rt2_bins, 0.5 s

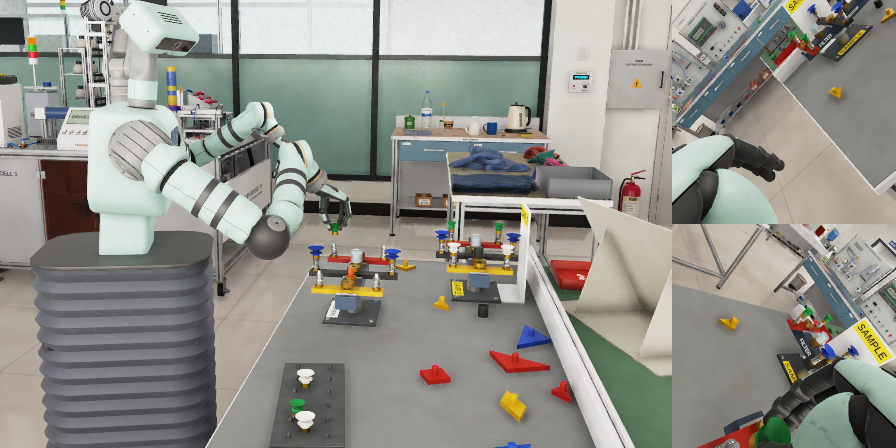R 476 -16 981, 4 1 -100, 97 25 4, 10, tips 13 26 104, 20 49 105, 5 49 105. L 401 413 1037, 0 0 -100, -98 17 0, 81, tips 13 10 103, 18 -89 104, 3 -90 105. Base. Camera 252 -1683 1382, 13 96 -23, 99 -13 1

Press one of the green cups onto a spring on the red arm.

0 127 133 124 128 128 128 255 128 128 128 128 128 128 128 128 128 128 128 128 128 128 128 0 128 128 128 128 128 128 128 128 128 128 128 128
